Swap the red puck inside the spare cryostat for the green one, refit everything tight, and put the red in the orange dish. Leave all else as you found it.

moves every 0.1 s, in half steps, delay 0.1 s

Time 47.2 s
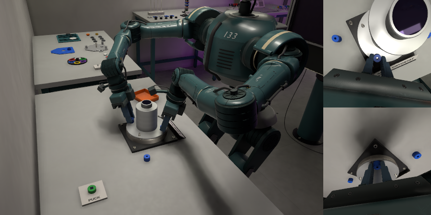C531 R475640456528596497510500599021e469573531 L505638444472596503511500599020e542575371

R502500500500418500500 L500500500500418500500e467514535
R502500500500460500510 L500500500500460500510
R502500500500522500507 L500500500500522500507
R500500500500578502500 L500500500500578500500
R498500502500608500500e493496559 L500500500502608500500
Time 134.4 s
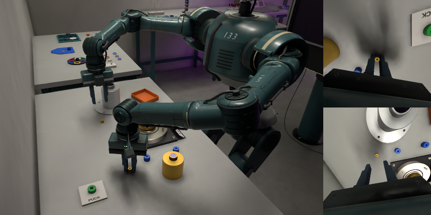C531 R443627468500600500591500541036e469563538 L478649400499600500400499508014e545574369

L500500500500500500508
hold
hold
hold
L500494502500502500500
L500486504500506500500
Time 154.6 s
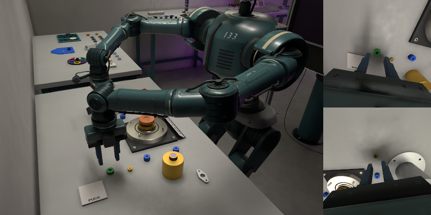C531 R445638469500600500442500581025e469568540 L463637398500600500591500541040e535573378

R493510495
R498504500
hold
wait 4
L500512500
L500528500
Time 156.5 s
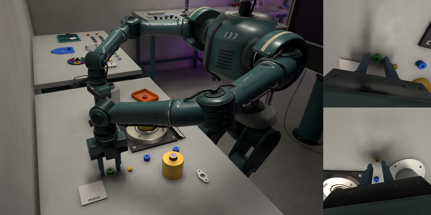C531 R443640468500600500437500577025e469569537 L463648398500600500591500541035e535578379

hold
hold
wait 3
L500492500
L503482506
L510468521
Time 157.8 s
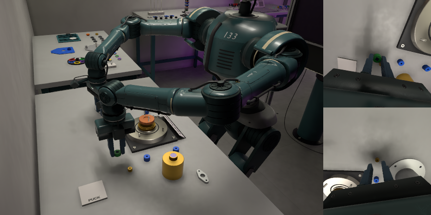C531 R443640468500600500437500577025e469569537 L470635412499600499591501541022e536570376

L542446587502500498500e493468509
L544450586e489466513
L544458588
L544470590
L542484585
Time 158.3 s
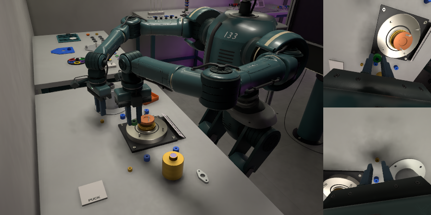C531 R443640468500600500437500577025e469570537 L481623433500600500591500541022e534564379

L537502573
L525516552
L515526531
L507530511
L502528502
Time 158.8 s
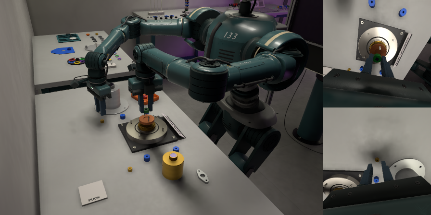C531 R443640468500600500437500577025e469569537 L490625450501600500591500541022e529565386

L500522500
L500514500
L498506500
hold
L500500500
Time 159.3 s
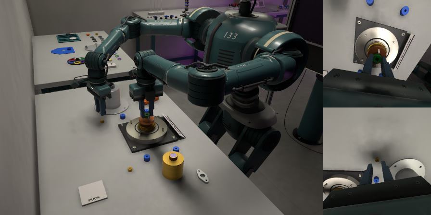C531 R443640468500600500437500577025e469569537 L490629450500600500591500541022e529567386

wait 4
L500502498
L500506498
L500508500
L500508500
L500510500
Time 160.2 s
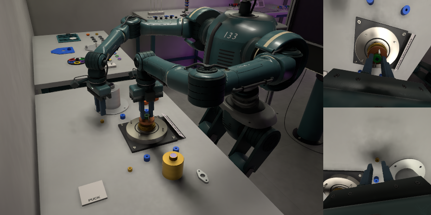C531 R443640468500600500437500577025e469569537 L490630450500600500591500541022e529567386

L500510500
L500506500
L500504500
hold
hold
L500500500
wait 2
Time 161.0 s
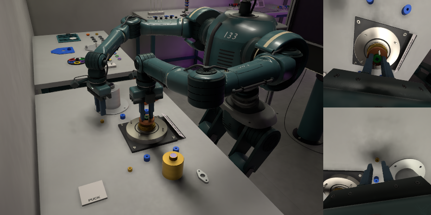C531 R443640468500600500437500577025e469569537 L490632450500600500591500541022e529568386

hold
L500500500500500500510
hold
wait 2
L500496500
L502486498
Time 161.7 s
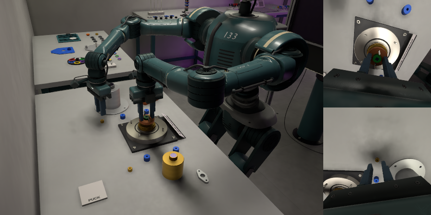C531 R443640468500600500437500577025e469569537 L490631450500600500591500541032e529568386

L509470489
L522456474
L536456455500500500509
L552472435
L563490422
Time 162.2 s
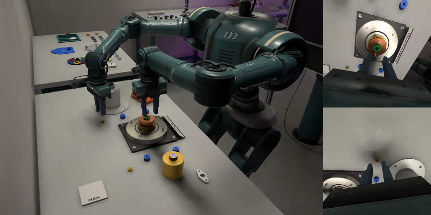C531 R443640468500600500437500577025e469569537 L494623444500600500591500541035e533564380

L571502413500500500500
L572508411
L573512413
L573514415
L573514415e617502456
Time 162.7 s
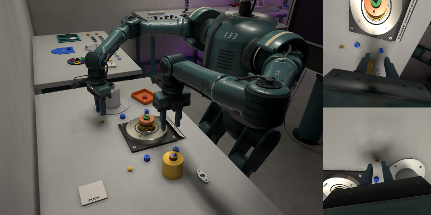C531 R443640468500600500437500577025e469569537 L512623422499600500591500541041e557565361

L571516415
L567522418
L562534426
L547546444
L534550459
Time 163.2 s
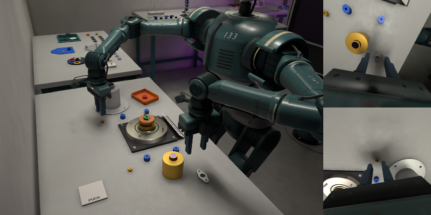C531 R443640468500600500437500577025e469569537 L531629400499600500591500541041e590568352

L518540476
L509526489
hold
hold
hold
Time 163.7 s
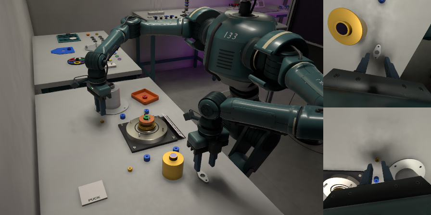C531 R443640468500600500437500577025e469569537 L536638393500600500591500541041e598570352

hold
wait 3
L500514500
L500528500
L500542500
L500548500
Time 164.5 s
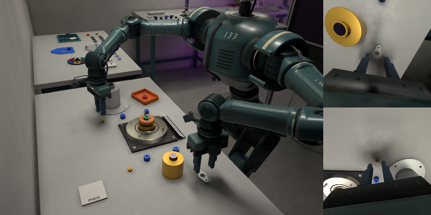C531 R443640468500600500437500577025e469569537 L536641394500600500591500541041e597571352

L500538500
L500522500
hold
L500502500
L500500500500500500460
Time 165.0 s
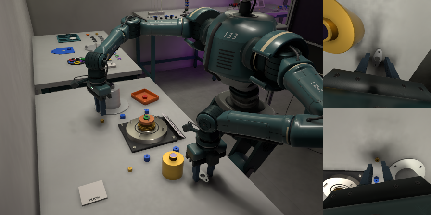C531 R443640468500600500437500577025e469569537 L536649393500600500591500541041e596574353

L500500500500500500460
L500500500500500500462
hold
hold
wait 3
L500492500
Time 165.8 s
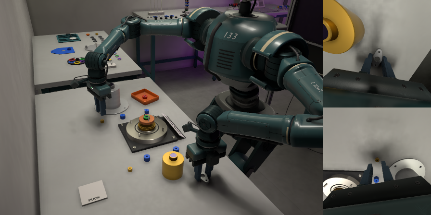C531 R443640468500600500437500577025e469569537 L536649393500600500591500541027e596574353

L496480502
L491454509
L484432520e482476498
L477418530e466468497
L467418539
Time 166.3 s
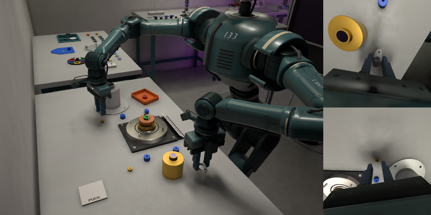C531 R443640468500600500437500577025e469569537 L533638396500600500591500541027e594571352

L455438554
L444460567
L435476578
L429484585
L429486587e384490546
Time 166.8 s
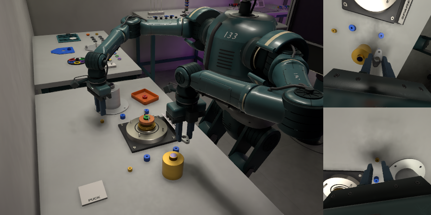C531 R443640468500600500437500577025e469569537 L519625414500600500591500541027e571565355

L429488585e394484554
L429488585e401492561
L431490584e410496566
L431494582e418496572
L435502578
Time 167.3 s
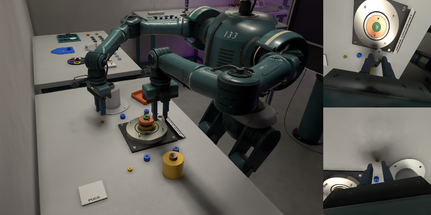C531 R443640468500600500437500577025e469569537 L500622437501600500591500541027e542563371

L446506565
L464512545
L480514524
L493512507
L498506500
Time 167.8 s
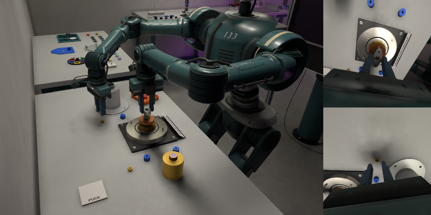C531 R443640468500600500437500577025e469569537 L490624450500600500591500541027e529565385

hold
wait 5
L500502500500502500500
L500508500500504500500
L502510500500504500500
L502510500
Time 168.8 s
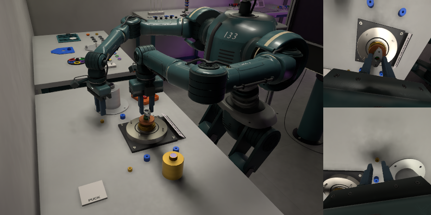C531 R443640468500600500437500577025e469569537 L490625450500600500592500539027e529565385

L500510500
L500512500
L500512500
L500510500
L500510500
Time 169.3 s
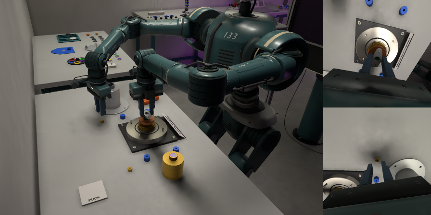C531 R443640468500600500437500577025e469569537 L490628450500600500592500539027e529567385

L500510500
L500508500
hold
hold
L500500500
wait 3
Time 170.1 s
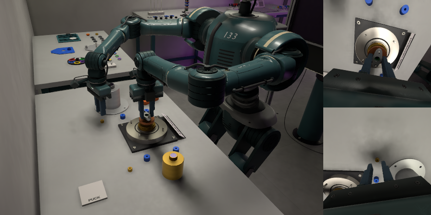C531 R443640468500600500437500577025e469569537 L490630450500600500592500539027e529567385

L500500500500500500510
hold
hold
hold
L500498500500498500500
L500490498500494500500
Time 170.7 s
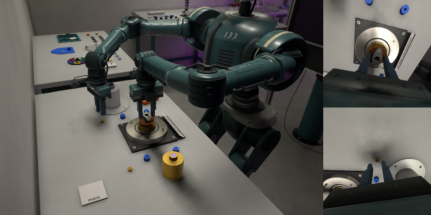C531 R443640468500600500437500577025e469569537 L490629450500600500592500539037e529567385

L497480492500480500500
L494470480500458500500
L491466465500434500489
L489474447500414500500
L486486433500400500500
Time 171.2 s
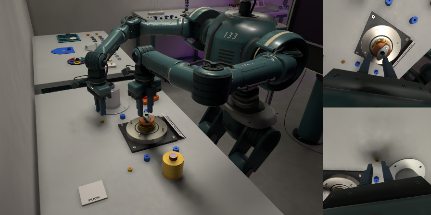C531 R443640468500600500437500577025e469569537 L488623444500600500571500571028e531565383

L483498425500396500500
L483508425500398498500
L485518427498396498500
L486526431498396500500e522506478
L484532431498396500500e524508478
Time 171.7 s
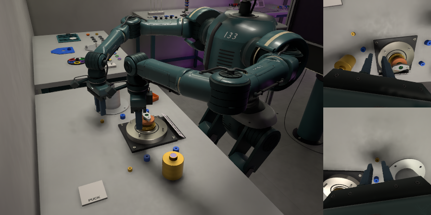C531 R443640468500600500437500577025e469569537 L484624425500600500482500598026e539565374

L484536433500398500500e520512482
L486538433500398500500
L486536435500400500500
L489534439498406500500
L490528451498422500500
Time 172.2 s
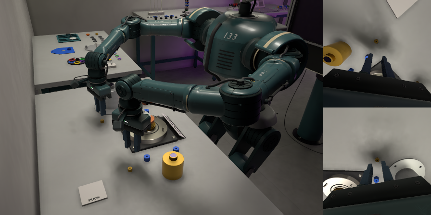C531 R443640467500600500437500577025e469570537 L480634407500600501410500543026e544568369

L493518466500446500500
L496510480500468500500
L497504492
hold
hold
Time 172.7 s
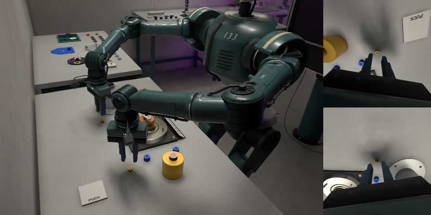C531 R443640468500600500437500577025e469570537 L478638400500600500400500508026e546571368

hold
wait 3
L500514500
L500528500
L502542500
L500548500
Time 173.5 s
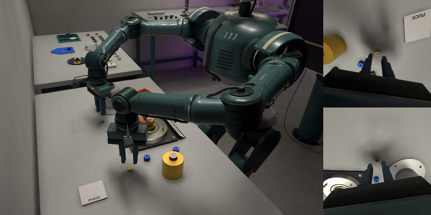C531 R443640468500600500437500577025e469570537 L478642400500600500400500508026e545573368

L500538500
L500520500
L500508500
hold
L500500500
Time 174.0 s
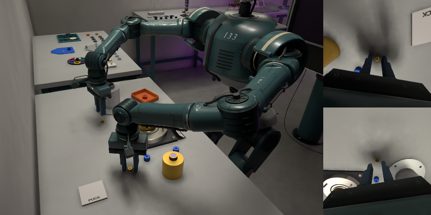C531 R443640468500600500437500577025e469570537 L478648400500600500400500508026e545576369

L500500500500500500474
hold
hold
hold
hold
hold
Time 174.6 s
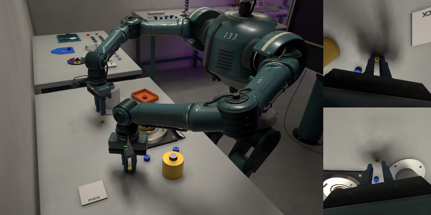C531 R443640468500600500437500577025e469570537 L478649400500600500400500508014e545576369

L500494500
L502484504
L506466518
L509452533
L515440555
L520438572e485462509
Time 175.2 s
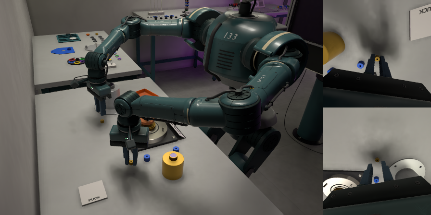C531 R443640468500600500437500577025e469570537 L480642404500600500400500508014e545573368

L523438582
L524442584
L524448588
L526454590
L526468590
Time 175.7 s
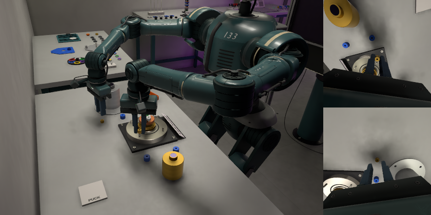C531 R443640468500600500437500577025e469569537 L486626425500600500400500508014e540564373

L524484584
L518502565
L512512541
L508516521
L503512508
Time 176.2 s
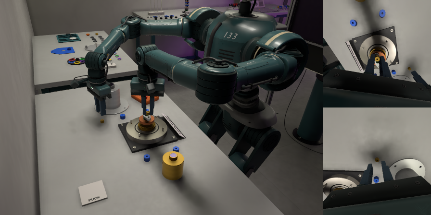C531 R443640468500600500437500577025e469569537 L492623444500600500400500508014e532563381

hold
hold
hold
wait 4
L500506500
L500510500
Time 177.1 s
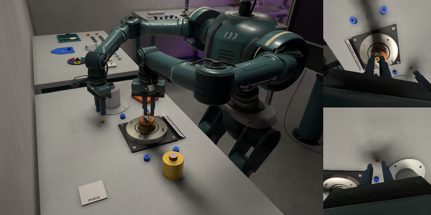C531 R443640468500600500437500577025e469569537 L492625445500600500400500508014e532563382

L500512500
L500512500500506500500
L500508500500546500500
L500504500500588500500
L500504500500608500500
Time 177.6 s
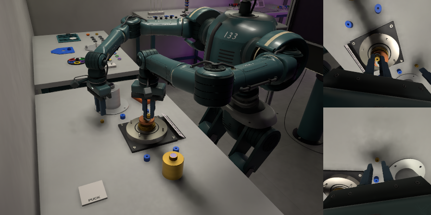C531 R443640468500600500437500577025e469569537 L492627445500600500408500539014e532565382

L500504500500614500500
L500504500500614500500
L500504500500616500500
L500504500502614500500
R500500500 L498504500502614500500e500500500
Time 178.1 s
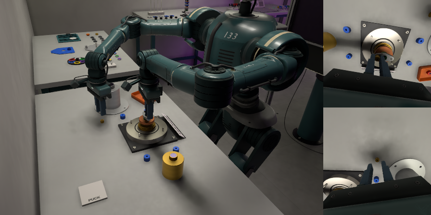C531 R443640468500600500437500577025e469569537 L492627445500600500478500598014e532566382

L498504500500616500500
L498504500500614500500
L498504502502614500500
L498504502502614500500
L498504502502614500500
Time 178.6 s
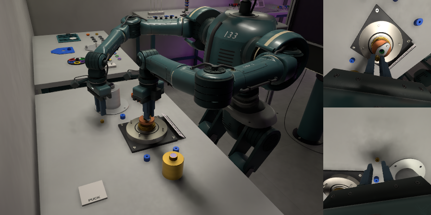C531 R444640468500600500437500577025e469569537 L492627445500600500573500568014e532566381

L498504502502614500500
L500504502502614500500
L500504502502614500500
L500504502502616500500
L500504502502614500500
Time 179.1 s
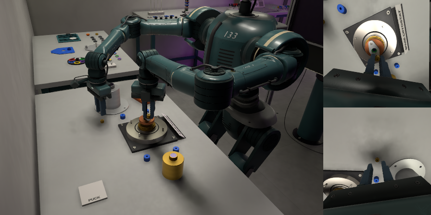C531 R443640468500600500437500577025e469569537 L492627445500600500596500471014e532567381

L500504502502614500500
L500504502502614500500
L500504502500614500500e500496500
L502504502500616500500
L502504502500614500500
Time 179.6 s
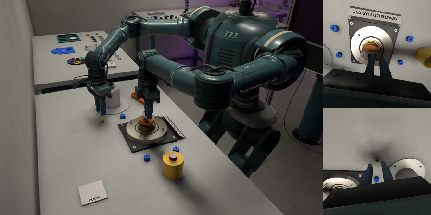C531 R444640468500600500437500577025e469569537 L492627445499600500522500402014e532567381

L502504502500606498500
L502504502500566498500
L502504500500526500500
hold
hold
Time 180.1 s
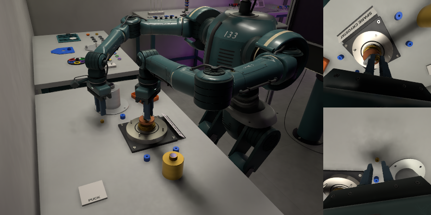C531 R443640468500600500437500577025e469569537 L492627445499600500462500408014e532567381

L500500500
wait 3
L500502500500498500510
L502502500500488498508
L502504500500450498500
L500502500500410500500
L500500500500392500500
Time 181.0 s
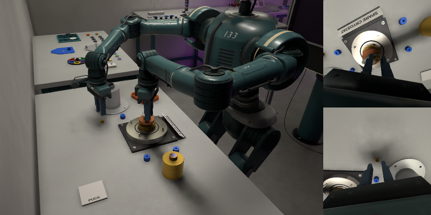C531 R443640468500600500437500577025e469569537 L492627445500600500496500400022e532567381

L500500500500388500500
L500500500500388500500
L500500500500388500500
L500500500500388500500
L500500500500388500500e498492504
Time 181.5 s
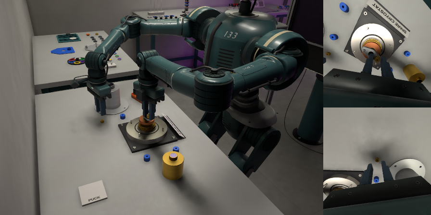C531 R443640468500600500437500577025e469569537 L492627445500600500578500437022e532568381

L500500500498388500500
L500500500500388500500
L500500500500388500500
L500500500500388500500
L500500500500388500500
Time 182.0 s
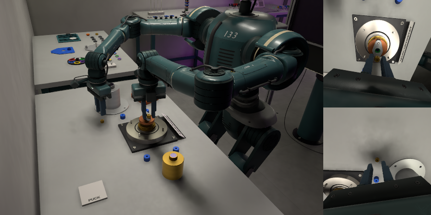C531 R443640468500600500437500577025e469569537 L492627445500600500593500536022e532567381

L500500500500390500500
L500500500500388500500
L500500500500386500500
L500500500500388498500e498496500
L500500500500388498500
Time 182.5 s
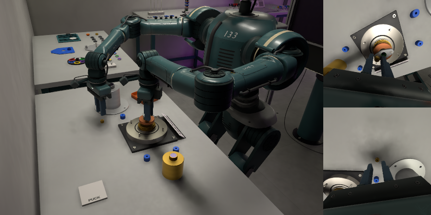C531 R443640468500600500437500577025e469569537 L492627445500600500516500599022e532568381

L500500500498388500500
L500500500498388500500
L500500500500390500500
Re500500502 L500500500500388500500e500496500
L500500500500388500500
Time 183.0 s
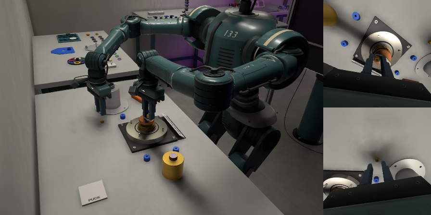C531 R443640468500600500437500577025e469569537 L492627445500600500423500564022e532567381

L500500500500394500500
L500500500500436500500
L500500500500488500478
L500500500500546500500
L500500500500590500500
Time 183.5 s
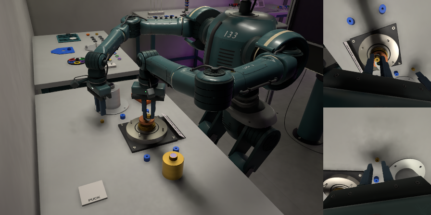C531 R443640468500600500437500577025e469569537 L492627445500600500401500516015e532567381

L500500500500608500500
L500500500500610500500
L500500500500612500500
L500500500500614500500
L500500500500612500500
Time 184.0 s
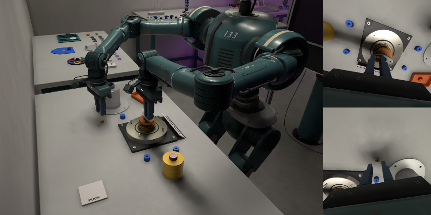C531 R443640468500600500437500577025e469569537 L492627445500600500460500592014e532567381

L500500500500614500500
L500500500500612500500e500496500
L500500500500612500500
L500500500502612500500
L500500502502612500500
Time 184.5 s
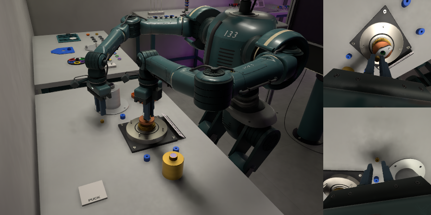C531 R443640468500600500437500577025e469569537 L492627445500600500559500580014e532567381

L500500502500612500500
L500500502500612500500
L500500502502612500500
L500500502502614500500
L500500502502614500500
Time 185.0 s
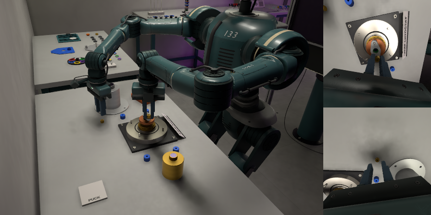C531 R443640468500600500437500577025e469569537 L492627445500600500599500490014e532567381

L500500502500612500500
L500500502500612500500
L500500502502612500500
L500500502502612500500
L500500502500614500500
